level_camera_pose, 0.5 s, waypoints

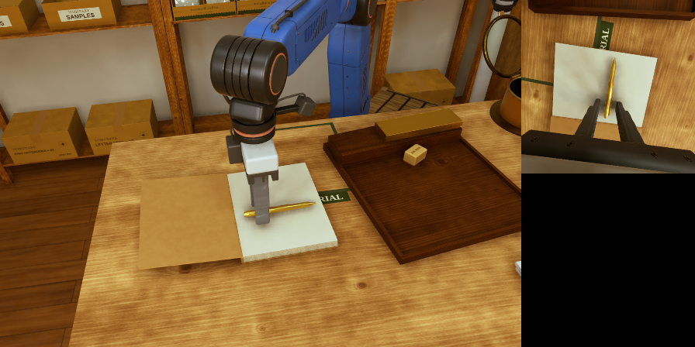R -25 554 548, 1 100 0, 18 0 -98, 35. Camera 587, -3 65 76, 100 4 0
R494639387501600500518500402035

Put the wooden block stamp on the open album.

R498625389501600500515500401039
